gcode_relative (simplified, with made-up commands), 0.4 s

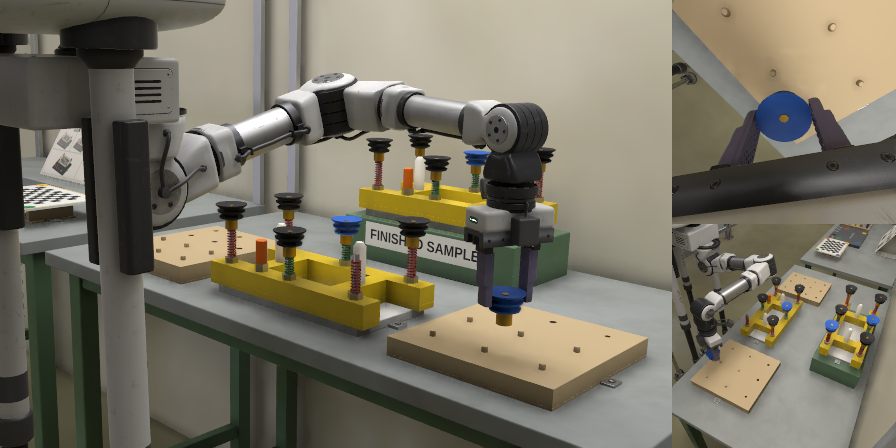R 554 -393 85, 1 0 -100, 92 -39 1, 54. Base. Camera -397 -976 407, 71 67 -21, 69 -72 2

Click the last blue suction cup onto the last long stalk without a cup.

G91 G1 X-3.6 Y91.9 Z25.7 A0.3 B0.1 C0.0 S43.3
